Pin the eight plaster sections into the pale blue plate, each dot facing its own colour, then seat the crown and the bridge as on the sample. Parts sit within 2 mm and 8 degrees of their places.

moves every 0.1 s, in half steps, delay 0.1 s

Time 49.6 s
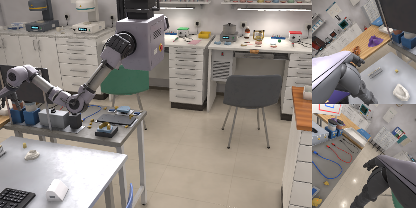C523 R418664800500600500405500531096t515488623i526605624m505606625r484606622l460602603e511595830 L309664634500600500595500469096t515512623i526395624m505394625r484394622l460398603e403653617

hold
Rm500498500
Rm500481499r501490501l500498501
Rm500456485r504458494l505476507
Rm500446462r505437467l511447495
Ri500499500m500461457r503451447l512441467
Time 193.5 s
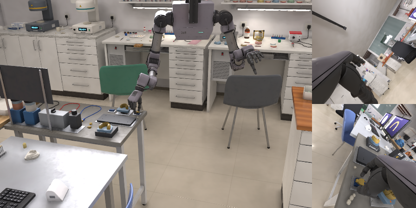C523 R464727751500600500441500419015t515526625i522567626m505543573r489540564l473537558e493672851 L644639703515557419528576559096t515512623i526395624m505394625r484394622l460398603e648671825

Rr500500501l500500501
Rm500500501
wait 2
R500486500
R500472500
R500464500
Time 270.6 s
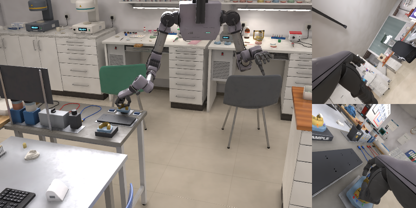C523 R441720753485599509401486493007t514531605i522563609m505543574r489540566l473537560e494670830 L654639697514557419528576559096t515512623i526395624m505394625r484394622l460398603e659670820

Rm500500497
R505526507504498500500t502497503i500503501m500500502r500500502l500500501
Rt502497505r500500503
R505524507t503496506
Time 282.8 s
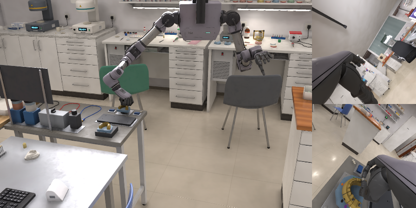C523 R448720755501600499593499463000t516535608i522556609m505544567r488541560l473538554e458646829 L655639698514557419528576559096t515512623i526395624m505394625r484394622l460398603e659671820

hold
hold
hold
hold
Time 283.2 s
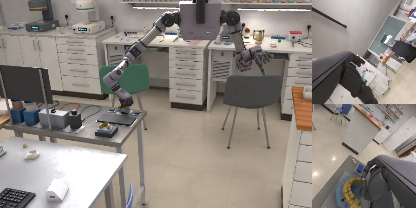C523 R448721755501600499593499463000t516535608i522556609m505544567r488541560l473538554e459647828 L655639698514557419528576559096t515512623i526395624m505394625r484394622l460398603e659671820

hold
R500504498
R500506498
hold
hold
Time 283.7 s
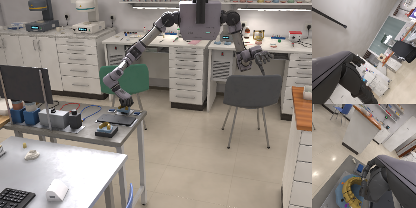C523 R448721755501600499593499463000t516535608i522556609m505544567r488541560l473538554e459647828 L655639698514557419528576559096t515512623i526395624m505394625r484394622l460398603e659671820

R502502502
hold
hold
Rt501502499i500497499
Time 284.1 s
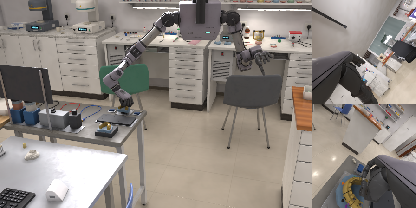C523 R448721755501600499593499463000t516535608i522556609m505544567r488541560l473538554e459647828 L655639698514557419528576559096t515512623i526395624m505394625r484394622l460398603e659671820

Rt500501500i500499500
Rt500499500i500501500
hold
Rt500499500i500501500
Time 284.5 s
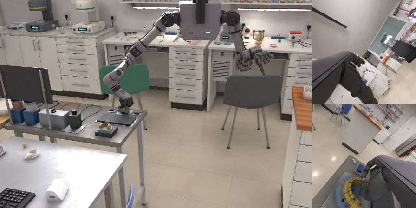C523 R448721755501600499593499463000t516535608i522556609m505544567r488541560l473538554e459647828 L655639698514557419528576559096t515512623i526395624m505394625r484394622l460398603e659671820

Rt500499500i500501500
Rt500497500i500504500
Rt500494500i500506500m500500502r500500502l500500502
Rt500496500m500500504r500499504l500499503
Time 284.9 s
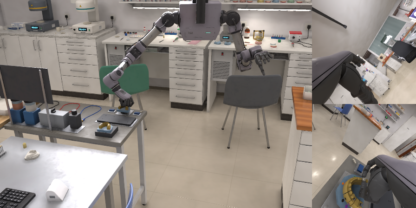C523 R448721755501600499593499463003t515533608i522558609m505544567r488541560l473538554e459647828 L655639698514557419528576559096t515512623i526395624m505394625r484394622l460398603e659671820

Rm500500505r500499504l500499504
Rt500500501i500501500m500500504r500499503
Rm500500503r500500502
Rl500500501
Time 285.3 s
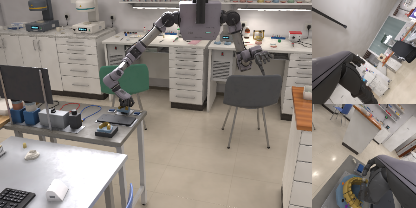C523 R448721755501600499593499463009t515529608i522563609m505543573r489540565l473537559e459647828 L655639698514557419528576559096t515512623i526395624m505394625r484394622l460398603e659671820

Rr500500501
hold
R500498500
R500486500
R502474500502502500500
R512474501504510502500
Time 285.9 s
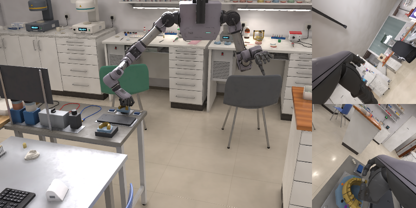C523 R448721755501600499593499463009t515529609i522563609m505543574r489540566l473537559e459647828 L655639698514557419528576559096t515512623i526395624m505394625r484394622l460398603e659671820

R524486503507518505500
R533502506509526509500
R536512504509530511500
R537518507507534511500
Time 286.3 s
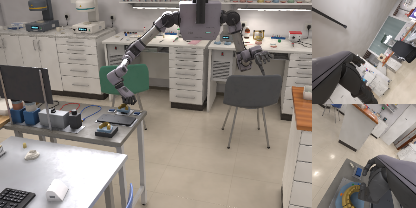C523 R452717755497600504588504453009t515529609i522563609m505543574r489540566l473537559e457645834 L655639698514557419528576559096t515512623i526395624m505394625r484394622l460398603e659671820

R535518506503536508500
R535518506499538506500
R535520506498538504500
R537520507494538499500
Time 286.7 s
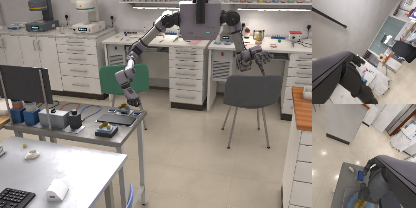C523 R459721757493599509573511433009t515529609i522563609m505543574r489540566l473537559e460648843 L655639698514557419528576559096t515512623i526395624m505394625r484394622l460398603e659671820

R537520507492536497500
R535520508489534495500
R533522506489530493500
R527524507491522493500
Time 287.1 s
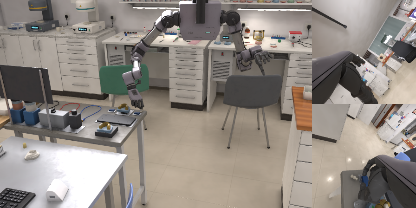C523 R468726758497600504551505414009t515529609i522563609m505543574r489540566l473537559e465651851 L655639698514557419528576559096t515512623i526395624m505394625r484394622l460398603e659671820

R520524504493516495500
hold
R504506500
hold
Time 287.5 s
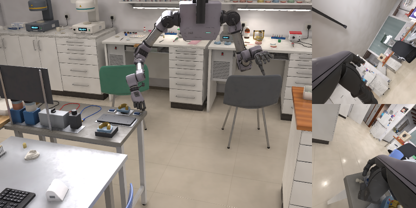C523 R471729759500600500542500409009t515529609i522563609m505543574r489540566l473537559e470654856 L655639698514557419528576559096t515512623i526395624m505394625r484394622l460398603e659671820

R500500500
R500502500
R500514500
R502526500
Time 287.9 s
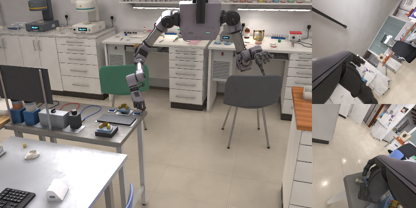C523 R471730759500600500542500409009t515529609i522563609m505543574r489540566l473537559e470655856 L655639698514557419528576559096t515512623i526395624m505394625r484394622l460398603e659671820

R502526500
R500520498
hold
hold
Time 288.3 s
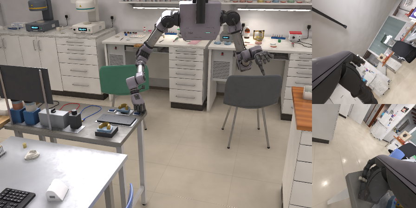C523 R471734759500600500542500409009t515529608i522563609m505543574r489540566l473537559e473657854 L655639698514557419528576559096t515512623i526395624m505394625r484394622l460398603e659671820

R500502502
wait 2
Rt500503500i500497500
Rt500504500i500495500
hold
Rt500503500i500496500
Ri500496500
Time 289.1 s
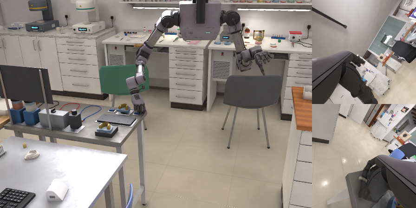C523 R471734759500600500542500409004t515532608i522560609m505543574r489540566l473537559e474657854 L655639698514557419528576559096t515512623i526395624m505394625r484394622l460398603e659671820

Rt500502500i500496500
Rt500498500i500500501
Rt500501499i500499499m500500499r500500499l500500499
R500500502m500500497r500500497l500500498
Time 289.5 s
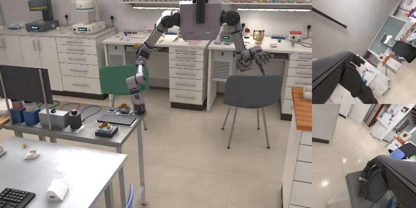C523 R471734759500600500542500409001t515534608i522556609m505543574r489540566l473537559e474657854 L655639698514557419528576559096t515512623i526395624m505394625r484394622l460398603e659671820

R500492500t501503499i500498499l500500497
R500484500m500500497r500500497
R500480500m500500497r500500497l500500498
R500478500t500502500i500498499m500500497r500501498l500501498
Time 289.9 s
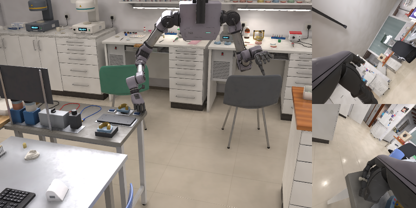C523 R471733759500600500542500409000t516534607i522556609m505543571r489540563l473537557e473657855 L655639698514557419528576559096t515512623i526395624m505394625r484394622l460398603e659671820

R500470500r500501498
R500472498
R500486500
hold
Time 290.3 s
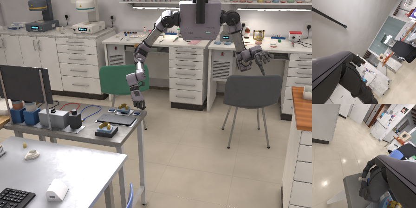C523 R471728759500600500542500409000t515535608i522556609m505543568r488541560l473538555e469654856 L655639698514557419528576559096t515512623i526395624m505394625r484394622l460398603e659671820

hold
B500500499
B500500489
B500500472
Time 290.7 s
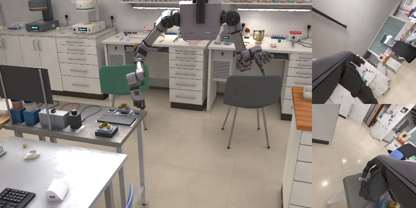C523 R471727759500600500542500409000t515535608i522556609m505543568r488541560l473538555e469653856 L654639697514557419529576559096t515512623i526395624m505394625r484394622l460398603e659671820

B500500454
B499499442
B499499436
B499500441
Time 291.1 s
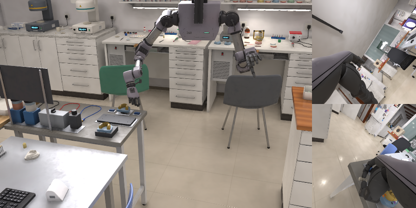C523 R461727774500600500530500405000t515535608i522556609m505543568r488541560l473538555e471653869 L634639689503557418536576554096t515512623i526395624m505394625r484394622l460398603e656671811

B499501453
B500500473
hold
hold
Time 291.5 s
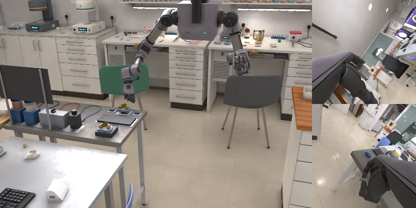C523 R454727789500600500518500402000t515535608i522556609m505543568r488541560l473538555e476653883 L616639684494557418542576550096t515512623i526395624m505394625r484394622l460398603e651671801

hold
hold
hold
R498490500500506500500
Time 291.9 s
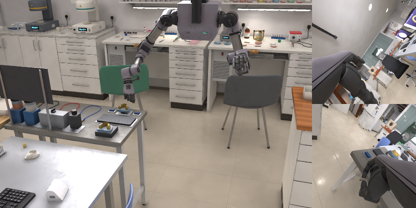C523 R454727788500600500519500402000t515535608i522556609m505543568r488541560l473538555e476653883 L616639683494557418542576550096t515512623i526395624m505394625r484394622l460398603e651671801

R498480498500516500500
R497476496500526500500
R497476494500532500500
R497476494500536500500
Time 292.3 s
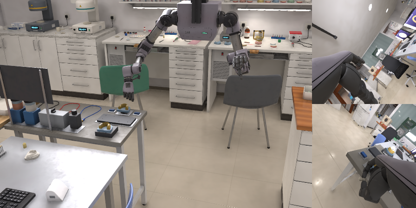C523 R453724788501600500506500400000t515535608i522556609m505543568r488541560l473538555e476653885 L616639683494557418542576550096t515512623i526395624m505394625r484394622l460398603e651671801

R495476493500540502500
R495478493500540502500
R497480494500540500500
R495480493500538500500
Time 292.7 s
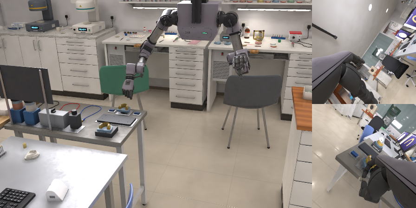C523 R452719786500600500478500402000t515535608i522556609m505543568r488541560l473538555e480655886 L616639683494557418542576550096t515512623i526395624m505394625r484394622l460398603e651671801

R493482491500538502500
R493484489500538502500
R494486487500538500500
R492488487500538500500
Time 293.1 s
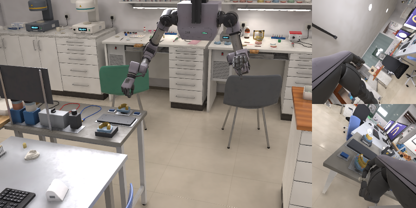C523 R451715785500600500453500412000t515535608i522556609m505543568r488541560l473538555e486659885 L616639683494557418542576550096t515512623i526395624m505394625r484394622l460398603e651671801

R490492485500538502500
R490494485500540502500
R490496483500540500500
R490496485500538500500
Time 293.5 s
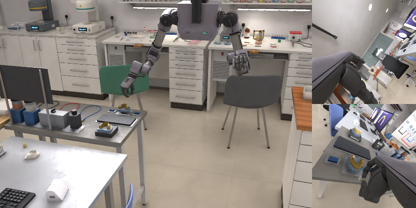C523 R449713782500600499433499426000t515535608i522556609m505543568r488541560l473538555e493665878 L616639683494557418542576550096t515512623i526395624m505394625r484394622l460398603e651671801

R490498483502538502500
R492500483502538502500
R492500483500538500500
R490500485500538500500
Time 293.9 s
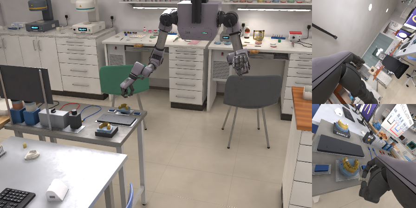C523 R447713778500600499413499450000t515535608i522556609m505543568r488541560l473538555e500670868 L616639683494557418542576550096t515512623i526395624m505394625r484394622l460398603e651671801

R488500484500538502500
R490500483500538502500
R490500483502540500500
R490500483502540500500
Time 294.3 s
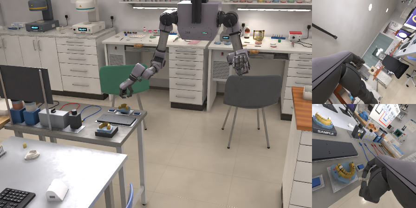C523 R445713775499600499404499472000t515535608i522556609m505543568r488541560l473538555e504673857 L616639683494557418542576550096t515512623i526395624m505394625r484394622l460398603e651671801

R490500483500538500500
R490500483500538502500
R490500483500538502500
R490500481500540500500
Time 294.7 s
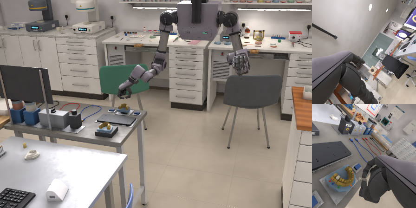C523 R443713771499600499400499503000t515535608i522556609m505543568r488541560l473538555e505673846 L616639684494557418542576550096t515512623i526395624m505394625r484394622l460398603e651671801

R488502480502540500500
R488502480502538500500
R488502480500538500500
R488502480500538500500
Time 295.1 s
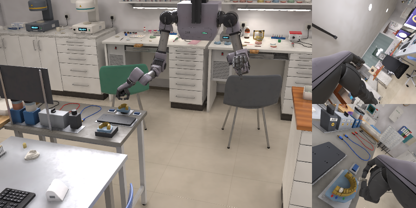C523 R440713767499600500405499531000t515535608i522556609m505543568r488541560l473538555e504672833 L616639683494557418542576550096t515512623i526395624m505394625r484394622l460398603e651671801

R488504480500538500500
R488506480500538500500
R488510480500538500500
R490514483500536500500
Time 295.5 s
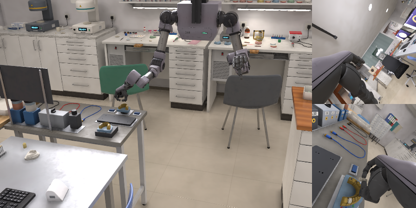C523 R438714764499600500417499555000t515535608i522556609m505543568r488541560l473538555e502668822 L616639683494557418542576550096t515512623i526395624m505394625r484394622l460398603e651671801

R492516485500532500500
R493516489502526500500
R497516494500516500500
R498512498500508500500
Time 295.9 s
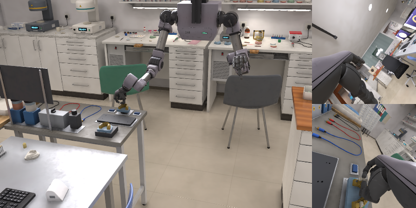C523 R436718761499600501430499572000t515535608i522556609m505543568r488541560l473538555e499663812 L616639683494557418542576550096t515512623i526395624m505394625r484394622l460398603e651671801

hold
hold
R500498498t501503499
hold
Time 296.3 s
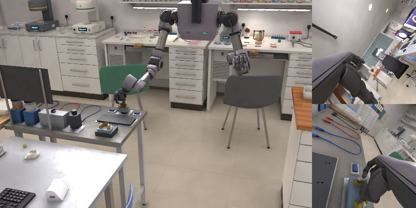C523 R436719761499600500432499573000t515535608i522556609m505543568r488541560l473538555e498662810 L616639683494557418542576550096t515512623i526395624m505394625r484394622l460398603e651671801

hold
hold
R500498498
hold
hold
